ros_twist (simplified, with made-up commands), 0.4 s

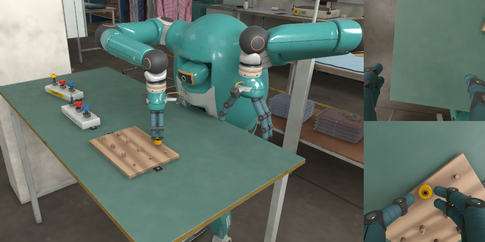R 440 100 52, 0 1 -100, 69 73 0, 30, tips 0 -24 145, 12 23 146, -12 23 147. L 352 361 140, 0 0 -100, 0 -100 0, 126, tips 0 75 145, 12 -74 147, -12 -74 147. Camera 1068 763 531, -67 -60 -43, -67 74 2

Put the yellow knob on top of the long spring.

right_twist: {linear: {x: 0.004, y: -0.001, z: -0.002}, angular: {x: -0.01, y: 0.00, z: 1.63}}
right_gripper: {position: 0.030}
right_thumb: {thumb_x: 0.000, thumb_y: 0.000, thumb_z: 0.000}
right_index: {index_x: 0.000, index_y: 0.000, index_z: 0.000}
right_middle: {middle_x: 0.000, middle_y: 0.000, middle_z: 0.000}
left_twist: {linear: {x: 0.000, y: 0.000, z: 0.000}, angular: {x: 0.00, y: 0.00, z: 0.00}}
left_gripper: {position: 0.126}
left_thumb: {thumb_x: 0.000, thumb_y: 0.000, thumb_z: 0.000}
left_index: {index_x: 0.000, index_y: 0.000, index_z: 0.000}
left_middle: {middle_x: 0.000, middle_y: 0.000, middle_z: 0.000}
